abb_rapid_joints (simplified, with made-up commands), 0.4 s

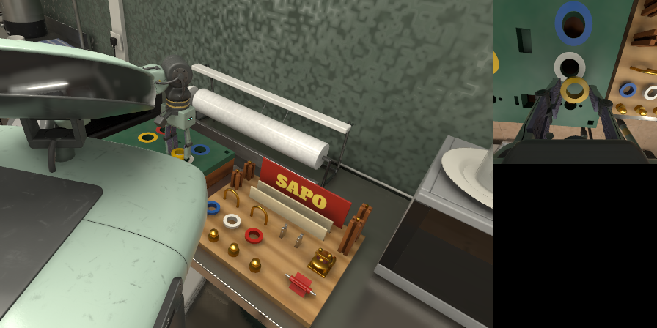R joints -61 108 64 109 -118 -107 -35, 628 10 141, -1 -1 -100, -38 -93 1, 47. Torso joints 616. Base. Camera -147 -266 704, 80 7 -59, 16 -98 11
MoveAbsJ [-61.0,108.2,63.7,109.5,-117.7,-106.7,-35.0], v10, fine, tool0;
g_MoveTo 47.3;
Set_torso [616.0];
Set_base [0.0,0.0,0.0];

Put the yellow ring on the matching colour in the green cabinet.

MoveAbsJ [-63.2,109.6,68.9,96.1,-112.9,-107.3,-23.7], v300, fine, tool0;
g_MoveTo 37.6;
